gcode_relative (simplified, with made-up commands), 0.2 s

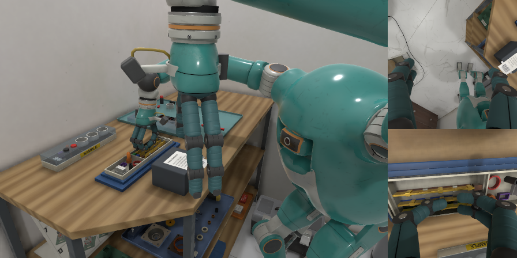R 569 -214 34, 9 10 -99, 65 75 14, 16, tips 0 -17 133, 12 15 130, -12 15 131. L 522 263 288, 0 0 -100, 0 -100 0, 126, tips 0 75 145, 12 -74 147, -12 -74 147. Base. Camera 593 554 462, -22 -88 -42, -97 23 3

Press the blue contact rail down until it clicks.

T1 G91 G1 X-0.2 Y0.4 Z5.0 A0.0 B0.0 C0.0 S18.5
